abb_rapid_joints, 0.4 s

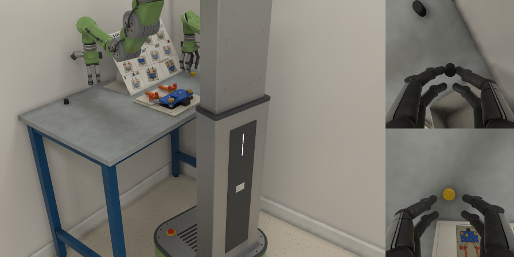R joints 12 -5 55 43 143 113 21, 515 -291 42, 0 0 -100, -34 94 0, 48, tips 18 -32 147, 18 32 147, -18 31 146, -18 -31 147. L joints 2 30 4 67 136 126 -69, 599 216 73, 1 0 -100, 92 -39 1, 17, tips 19 17 147, 18 -16 146, -18 -12 145, -18 13 145. Torso joints 831. Base. Camera -1074 956 776, 69 -55 -48, -62 -78 -1
T_ROB_R: MoveAbsJ [12.3,-5.5,54.7,43.4,143.1,113.0,21.0], vmax, fine, tool0;
T_ROB_R: g_MoveTo 47.5;
T_ROB_R: Set_thumb [18.5,-31.6,147.0];
T_ROB_R: Set_index [18.4,31.9,146.8];
T_ROB_R: Set_middle [-18.4,31.1,146.5];
T_ROB_R: Set_ring [-18.4,-31.1,146.7];
T_ROB_L: MoveAbsJ [2.1,30.0,3.9,67.4,135.9,125.6,-69.1], vmax, fine, tool0;
T_ROB_L: g_MoveTo 17.4;
T_ROB_L: Set_thumb [18.5,17.1,146.6];
T_ROB_L: Set_index [18.4,-16.2,146.3];
T_ROB_L: Set_middle [-18.4,-12.4,145.0];
T_ROB_L: Set_ring [-18.4,13.5,144.7];
Set_torso [831.0];
Set_base [0.0,0.0,0.0];

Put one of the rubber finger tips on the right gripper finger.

T_ROB_R: MoveAbsJ [12.3,-5.7,56.2,41.8,143.4,112.3,21.3], vmax, fine, tool0;
T_ROB_R: g_MoveTo 47.7;
T_ROB_R: Set_thumb [18.5,-31.7,147.0];
T_ROB_R: Set_index [18.4,32.6,146.8];
T_ROB_R: Set_middle [-18.4,30.9,146.9];
T_ROB_R: Set_ring [-18.4,-31.4,146.8];
T_ROB_L: MoveAbsJ [-1.0,8.2,11.9,91.2,121.1,147.3,-81.1], vmax, fine, tool0;
T_ROB_L: g_MoveTo 2.4;
T_ROB_L: Set_thumb [18.5,15.3,145.3];
T_ROB_L: Set_index [18.4,-12.3,145.4];
T_ROB_L: Set_middle [-18.4,-12.3,145.1];
T_ROB_L: Set_ring [-18.4,13.3,144.7];
Set_torso [829.7];
Set_base [0.2,-0.1,0.0];
